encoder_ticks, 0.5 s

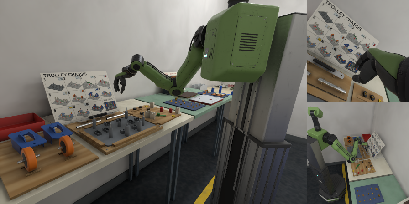R joints 9 37 121 -99 52, 483 -399 178, 10 -15 -98, 66 -73 18, 22, tips 15 28 125, 24 65 126, 6 65 125, -10 40 66. Torso joints 786. Base. Camera 394 612 383, -12 -96 -26, -99 10 6
2153,2469,3420,920,2636,22,15,28,125,24,65,126,6,65,125,-10,40,66,786,0,0,2048

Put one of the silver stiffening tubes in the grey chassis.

2112,2440,3346,1004,2649,22,15,28,124,24,66,126,6,65,126,-10,40,66,786,0,0,2048
